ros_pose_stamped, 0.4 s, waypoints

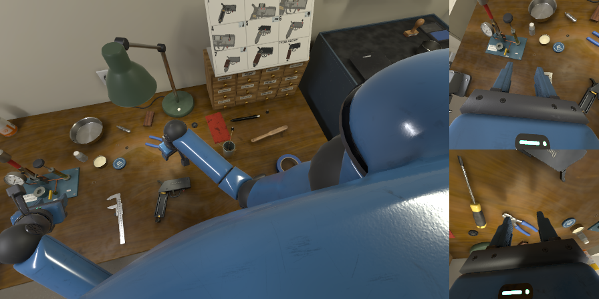R 527 -21 95, 25 19 -95, -28 95 12, 52. L 460 350 251, 69 12 -72, -13 -95 -28, 47. Base. Head -29 63. Camera 85 -30 872, 40 -22 -89, -48 -88 0
right_pose: {position: {x: 0.5273, y: -0.0210, z: 0.0948}, orientation: {x: -0.132, y: 0.978, z: 0.080, w: 0.137}}
right_gripper: {position: 0.0516}
left_pose: {position: {x: 0.4597, y: 0.3502, z: 0.2508}, orientation: {x: -0.920, y: 0.111, z: -0.361, w: 0.107}}
left_gripper: {position: 0.0466}
base: {forward: 0.0000, left: 0.0000, turn_left: 0.000}
head: {pan: -0.505, tilt: 1.098}

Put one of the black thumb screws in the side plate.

right_pose: {position: {x: 0.5597, y: -0.0798, z: 0.1288}, orientation: {x: 0.161, y: 0.948, z: 0.225, w: 0.158}}
left_pose: {position: {x: 0.4597, y: 0.3493, z: 0.2510}, orientation: {x: -0.920, y: 0.111, z: -0.360, w: 0.107}}
base: {forward: 0.0002, left: 0.0007, turn_left: 0.001}
head: {pan: -0.504, tilt: 1.098}
